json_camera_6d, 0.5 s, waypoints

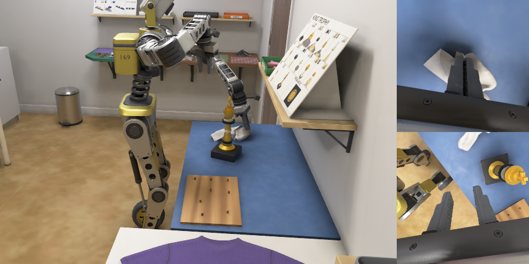R 29 -266 1537, 7 82 57, 89 21 -41, 31. L 242 -26 1774, 29 92 27, -38 37 -85, 3. Base. Camera 751, 2 -91 -41
{"right": {"position": [0.029, -0.266, 1.537], "rotation": [0.453, -0.533, 0.715, 0.889, 0.207, -0.408], "gripper": 0.031}, "left": {"position": [0.242, -0.026, 1.774], "rotation": [0.878, -0.148, -0.454, -0.378, 0.366, -0.850], "gripper": 0.003}, "base": [0.000, 0.000, 0.000]}

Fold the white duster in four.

{"right": {"position": [0.029, -0.266, 1.537], "rotation": [0.453, -0.533, 0.715, 0.889, 0.207, -0.408], "gripper": 0.031}, "left": {"position": [0.238, -0.030, 1.781], "rotation": [0.882, -0.147, -0.448, -0.371, 0.368, -0.853], "gripper": 0.000}, "base": [0.000, 0.000, 0.001]}
